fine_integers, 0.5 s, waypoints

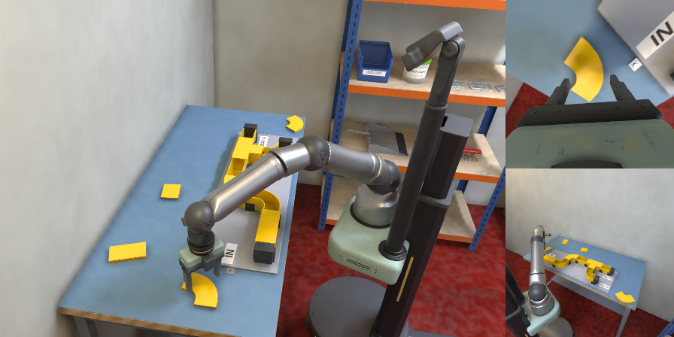R 346 612 48, 1 0 -100, -41 -91 0, 77. Base. Camera -139 1255 980, 39 -72 -58, -87 -49 3
34613,61227,4810,-30725,6534,-84,7677,0,0,0

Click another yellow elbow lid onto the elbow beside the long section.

34804,61190,1528,-30709,6392,35,7677,12,2,-1
